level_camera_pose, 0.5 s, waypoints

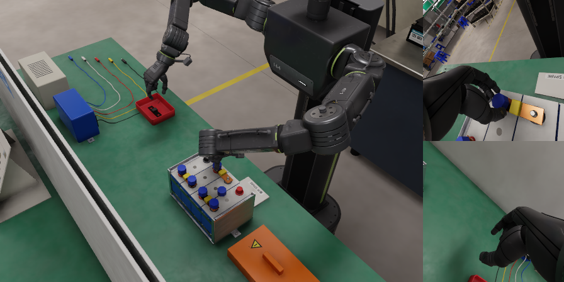R -186 839 1071, 0 100 0, -79 0 -61, 22, tips 12 15 105, 13 63 105, 5 36 62, -8 34 55, -18 33 50. L 17 898 806, 0 100 -2, -4 -2 -100, 27, tips 13 -20 105, 21 -59 105, 5 -60 105, -8 -36 47, -19 -36 42. Base. Camera 1055, 0 71 71, 100 0 0
R453710518500600500421500439022t500500500i500500500m500500500r500500500l500500500 L504725452500600498496498400027t500500500i500500500m500500500r500500500l500500500 B500500500

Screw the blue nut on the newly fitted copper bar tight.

R454710518500600500421500439022l501500499 L504724452500600499577500436032t499503500i500498500m500499500r500502506l501503505
